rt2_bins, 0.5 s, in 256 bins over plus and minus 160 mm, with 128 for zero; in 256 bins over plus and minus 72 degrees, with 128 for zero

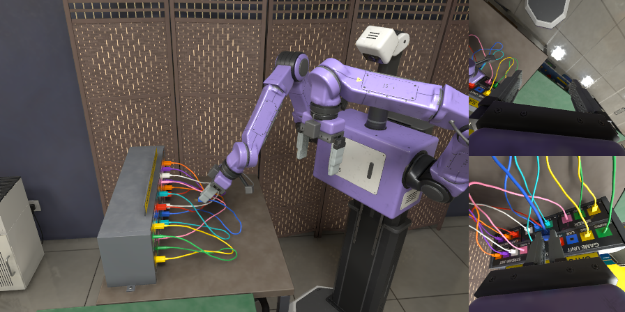R 552 -251 176, 44 -43 -79, 69 72 0, 14. L 417 76 409, 0 0 -100, 0 100 0, 94. Camera 1051 575 821, -53 -71 -46, -81 59 1

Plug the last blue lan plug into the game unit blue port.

0 199 115 111 128 129 146 254 128 128 128 128 128 128 0
